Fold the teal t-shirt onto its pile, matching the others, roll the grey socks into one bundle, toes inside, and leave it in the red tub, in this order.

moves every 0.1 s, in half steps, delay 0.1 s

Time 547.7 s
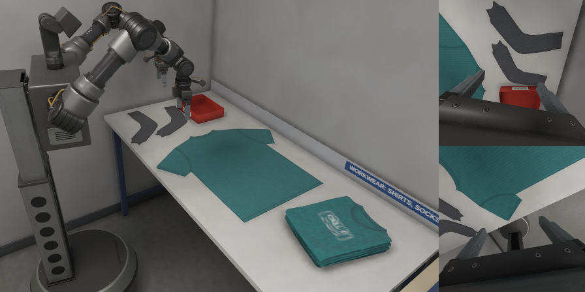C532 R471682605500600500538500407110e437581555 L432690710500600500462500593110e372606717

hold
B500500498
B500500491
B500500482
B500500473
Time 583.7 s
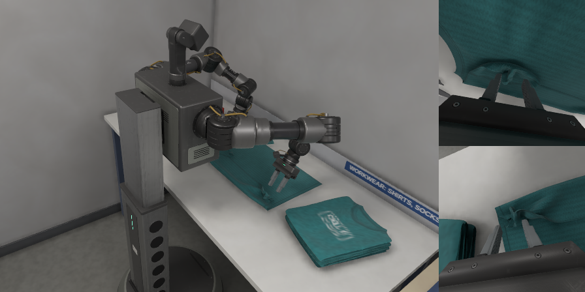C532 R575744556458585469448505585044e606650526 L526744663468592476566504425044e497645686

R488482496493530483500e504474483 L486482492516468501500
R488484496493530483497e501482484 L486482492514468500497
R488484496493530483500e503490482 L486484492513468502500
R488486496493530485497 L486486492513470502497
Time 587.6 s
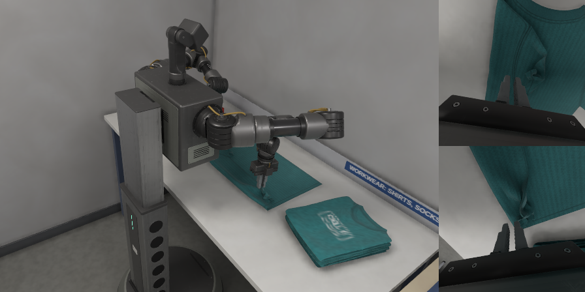C532 R560739552500600498592501540012e606644525 L505739649501600501581499559010e479646698

R496518502505522486500e470444599 L503520500507500490500
R499520502505522486497e470462589 L502522501506500492500
R497524500504518491500 L500524500505500493500
R498526499503514492500 L501526498503500495503
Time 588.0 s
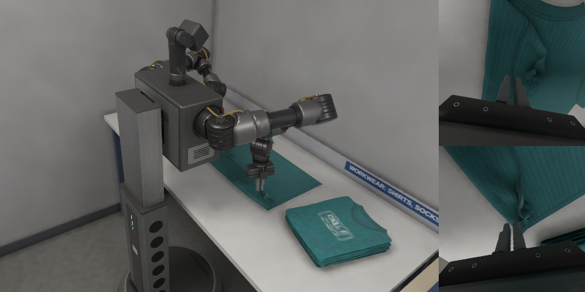C532 R559744553509600501597491523007e601637542 L505744649508600506580490559010e482648697

R498528499503510495500e496540517 L504526498503500495503
R498530499502506497500e502550501 L503528500502500497503
R500532500e509554484 L503532502501500498496
R500534500500502500504e510558475 L504536505
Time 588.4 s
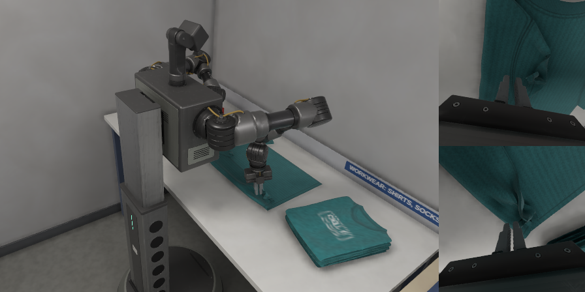C532 R558749553513599502598486515007e599645547 L506749649511599508580486559013e483654696

R500538500500502500504e508562471 L505538503
R500536500500500500497e503552478 L507536505
R500526500e500534486 L507526505
R501518498500500500516e499522492 L502520504500500500516
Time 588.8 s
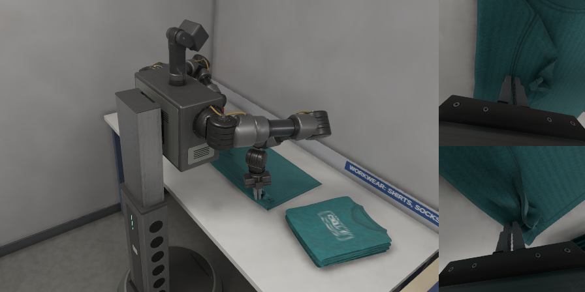C532 R558757553513599502598486514006e601656542 L507757650511599508580486558006e482660696

R504508501e503512485 L505506503
R509502501500500500528e506508477 L508502506500500500528
R513500502e506502477 L513502509
R514502500500500500513e507500480 L511502508500500500526
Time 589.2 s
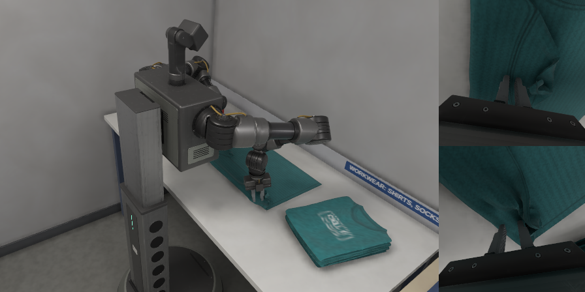C532 R559759553514599502598486514032e602659539 L508759651511599508580486558020e481662696

R516502501499500502500e508498474 L509504509499500502500
R513504502498500506512 L509504509497500505512
R515504503500500507500 L512504511497500505500
R515504503501500506512e506506460 L513504509497500505512
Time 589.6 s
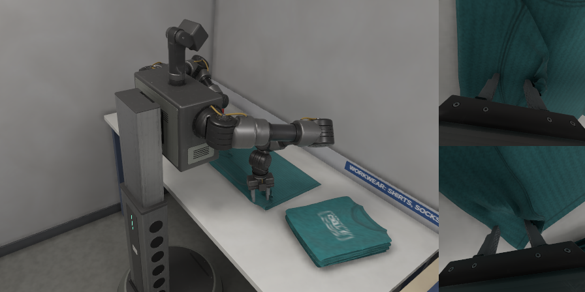C532 R562758553511599502598488514057e604658533 L510758652509599507580488559057e480661696

R517502504499500504500e507504466 L515504510498500503500
R514504500498500503512 L511504508498500503511
R518502503499500502500 L512504511
R513502502499500502511 L510504510499500502512
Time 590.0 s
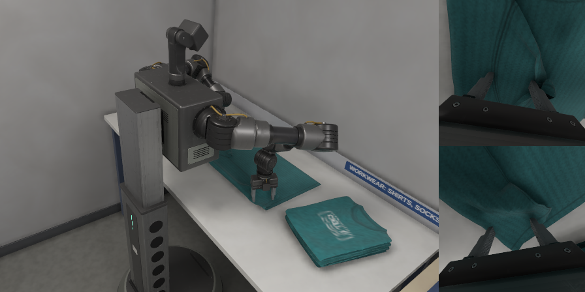C532 R565759554507600501599493514080e605658525 L513758654506600504581493559080e480660697

R515502503 L513502509
R515502503499500502512 L511504508500500500512
R515502503 L513502509
R515502503502500501507 L511502508500500500507
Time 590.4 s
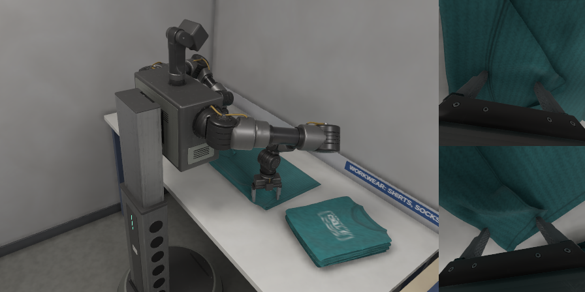C532 R568759554506600500599494514103e606657522 L515759656504600503581495559103e480659697

R515502503 L513502509
R515502503500500500500 L511504508500500500500
R510502502 L510502507
hold
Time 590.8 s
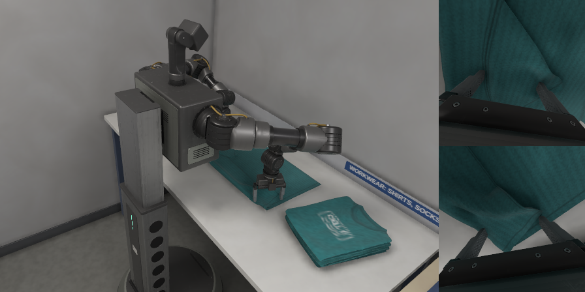C532 R571759554504600501599496514110e606657519 L517759658503600502581496559110e481659696

hold
hold
hold
R500502497 L498502499
R495502497 L495502497
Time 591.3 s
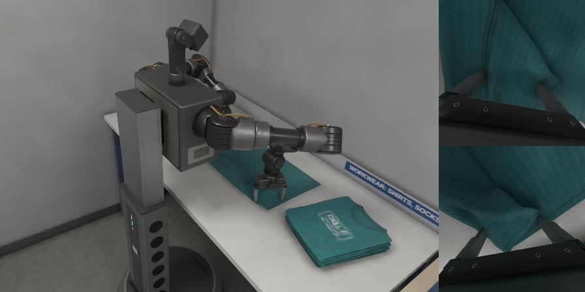C532 R571759555504600501599496514110e606657519 L518759658503600502581496559110e481659696

R489502492 L489502492
R483502486 L483502486
R477502481 L478502482
R473502479 L474502482
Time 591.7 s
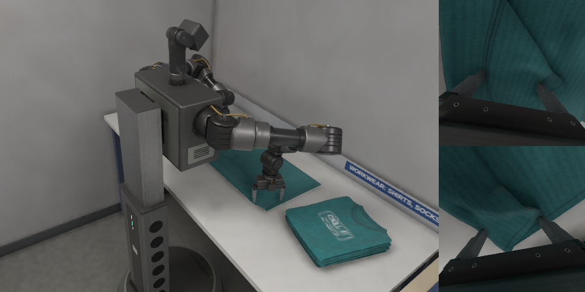C532 R569759553504600501599496514110e606657519 L515759656503600502581496559110e480660697

R472502481 L472502481
R474502482 L472502481
R474502482 L472502481e505500496
R473502479 L472502481e503500500
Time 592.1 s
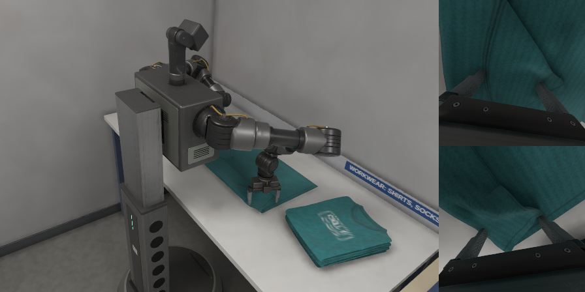C532 R563759549504600501599496514110e606659519 L510759652503600502581496559110e480661697

R473502479 L473502479
R473502479 L473502479
R475502483 L475502483
R479502485 L479502485
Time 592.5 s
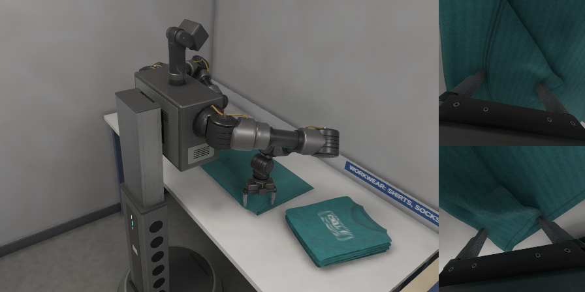C532 R558759545504600501599496514110e605661521 L504759648503600502581496559110e480661696

R484502489 L484502489
R489502492 L489502492
hold
hold
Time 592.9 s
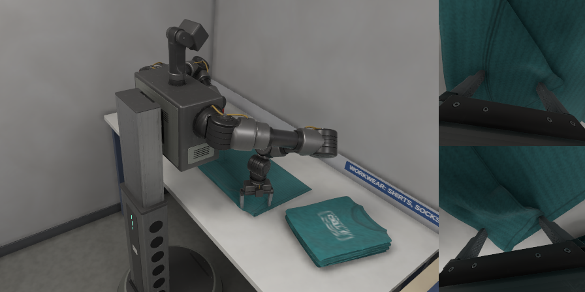C532 R555759543504600501599496514110e605663524 L502759646503600502581496559110e481662696

hold
R501492498500498500497 L498492499500500500497
R501482498500498500490 L500482500500500500490
R502474501502498501500 L502474501
R502472504502496501500 L503472502
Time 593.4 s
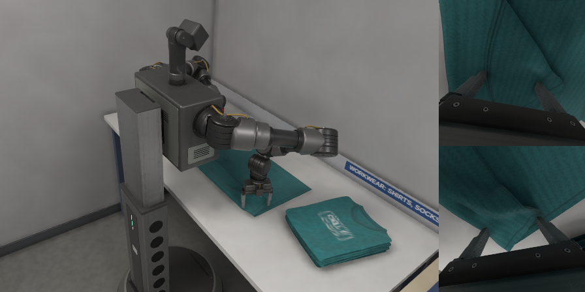C532 R555757543504600501599496515100e605662523 L502757646503600502581496559100e481661696

R500474503502496501500e502460511 L503474502
R498476503500496503500e495406560 L505474503
R511472508499494502491e489384561 L510472510499500502491
R532464517500492500500e495408511 L523468519498504503500
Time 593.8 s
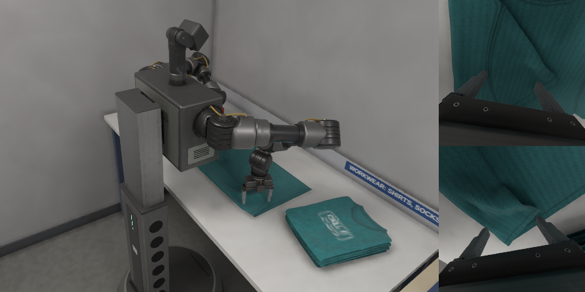C532 R555752543502600502598497517100e605651528 L503751647503600502581496559100e481656697

R543464525499488502491e508454447 L541468529498508503491
R560468532499486504500e511478422 L561466535499514502500
R573476539498486503490e510496426 L575472543500518503490
R582478547499486502500e506510439 L584476551499520502500
